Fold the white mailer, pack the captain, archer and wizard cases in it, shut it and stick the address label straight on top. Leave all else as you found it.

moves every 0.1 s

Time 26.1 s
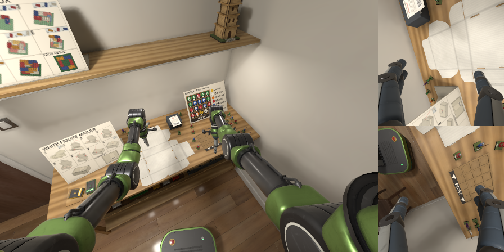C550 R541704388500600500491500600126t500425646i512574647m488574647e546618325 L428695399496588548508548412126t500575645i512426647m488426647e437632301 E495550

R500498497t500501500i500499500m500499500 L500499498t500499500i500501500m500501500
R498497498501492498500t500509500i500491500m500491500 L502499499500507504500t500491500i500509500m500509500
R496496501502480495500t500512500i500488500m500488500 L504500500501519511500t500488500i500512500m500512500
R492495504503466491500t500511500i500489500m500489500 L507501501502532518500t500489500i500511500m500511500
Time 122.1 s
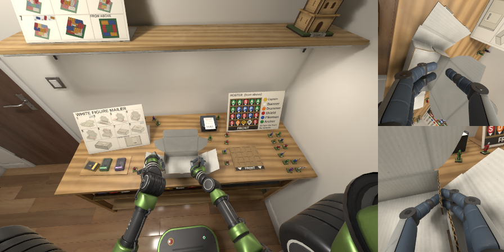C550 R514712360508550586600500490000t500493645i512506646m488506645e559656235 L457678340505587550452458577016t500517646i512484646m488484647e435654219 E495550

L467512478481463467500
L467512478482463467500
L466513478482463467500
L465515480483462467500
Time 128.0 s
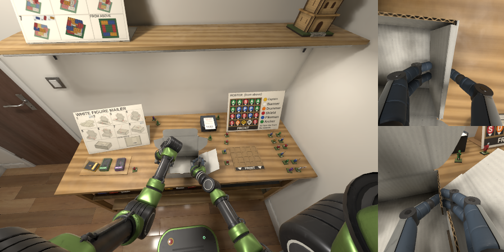C550 R514712360508549587600500490000t500493644i512506646m488506645e559656235 L461713353499600500400499497029t500522644i512475646m488475646e453651272 E495550

L502505500500500503500t500498500i500503500m500503500
Lt500498500i500503500m500503500
Lt500498500i500503500m500503500
L499500500500500499500t500497500i500504500m500504500
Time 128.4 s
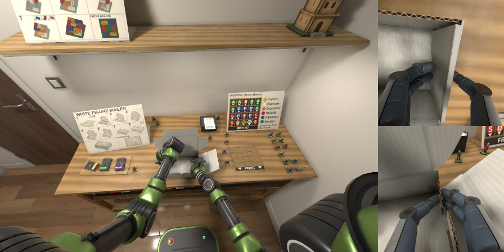C550 R514712360508549587600500490000t500493644i512506646m488506645e559656235 L462714353497600500400497497026t500520644i512477646m488477646e453651272 E495550

L499500500500500498500t500496499
L499500500500500496500t500495498i500505499m500505499
L499500500500500493500t500494498i500506498m500506498
L498499500500500489500t500493498i500507498m500507498
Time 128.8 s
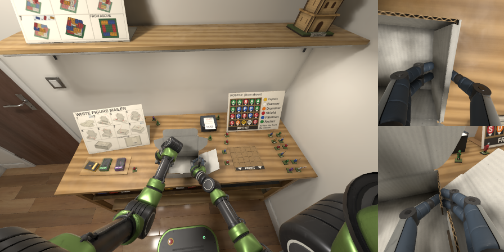C550 R514712360508549587600500490000t500493644i512506646m488506645e559656235 L461714353502600500400502497022t500518644i512479646m488479646e452651272 E495550

L498499500501500486500t500493498
L497499500501500482500t500492498i500506499m500506499
L496500500501500480500t500492498i500506499m500506499
L496500500501500478500t500491497i500507498m500507498
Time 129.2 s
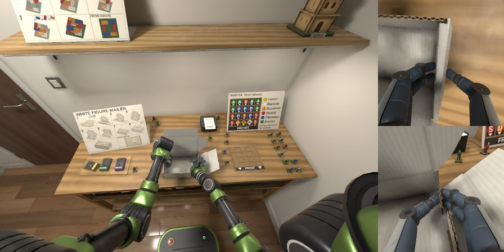C550 R515712360508549587600500490000t500493644i512506646m488506645e559656235 L461713353522598501403522497016t500516643i512482646m488482645e448653269 E495550

L496501500501500478500t500490497i500508498m500508498
L496501500501500479500t500490497i500508498m500508498
L497501500501500481500t500490497i500508498m500508498
L499501500501500487500t500489496i500507497m500508497
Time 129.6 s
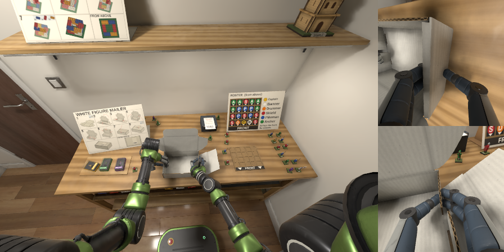C550 R515712360508549587600500491000t500493644i512506646m488506645e559656235 L459714353547588502412547497007t500512642i512487645m488487645e444653267 E495550

L501501500500500495500t500489496i500508497m500508497
L503501500499500510500t500488496i500509497m500509497
L504501500499500522500t500488495m500510496
L505502500499500529500t500488495i500511496m500511496
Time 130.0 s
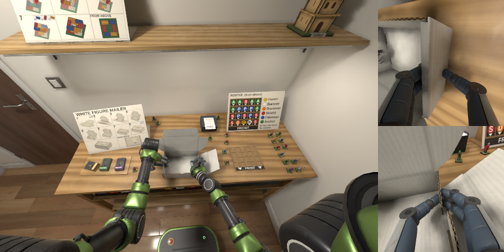C550 R515712360508549587600500491000t500493644i512506646m488506645e559656235 L459714353541591501409541497005t500510642i512488645m488488645e445653267 E495550

L505503500499500530500t500487494m500511495
L504503500499500521500t500486494i500511496m500512496
Lt500485493i500511495
Lt500484493i500511496m500511496
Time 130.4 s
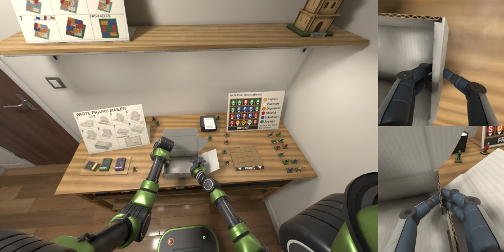C550 R514712360508549587600500490000t500493644i512506646m488506645e558656235 L459714353515599501401515497004t500510643i512489644m488489644e449652270 E495550

Lt500483491i500512495m500512495
L501503500500500501500
Lt500482491i500513495m500513495
Lt500486493i500510496m500510496
L501502500t500495498i500503499m500504499
L501500500t500501500i500499500m500499500
Lt500502500i500498500m500498500
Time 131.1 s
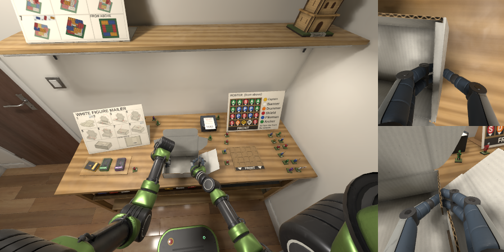C550 R515712360508549587600500490000t500493644i512506646m488506645e559656235 L460714353515599501401515497005t500511643i512489644m488489644e449652269 E495550

Lt500503500i500497500m500496500
Lt500503500i500496500m500496500
Lt500514501i500486501m500486501
Lt500517502i500484502m500484502
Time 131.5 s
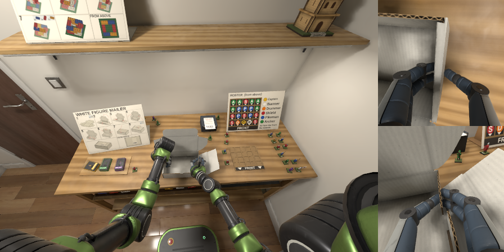C550 R514712360508549587600500490000t500493644i512506646m488506645e559656235 L460714353514599501401514497017t500516643i512483645m488483645e449652269 E495550

Lt500513502i500483502m500484502
Lt500506501i500488501m500488501
Lm500496500
Li500502500
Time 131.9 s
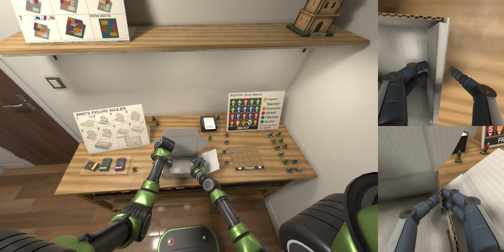C550 R514712360508549587600500490000t500493644i512506646m488506645e559656235 L460714353514599501401514497046t500529645i512466647m488466647e449652269 E495550

Li500505500m500503500
Li500506500m500504500
Li500506500m500505500
L499501499
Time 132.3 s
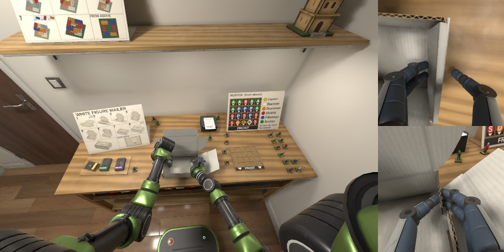C550 R514712360508549587600500490000t500493644i512506646m488506645e559656235 L460714353514599501401514497043t500529645i512469647m488469647e449652269 E495550

Li500505499m500504500
Li500505499m500504500
hold
hold
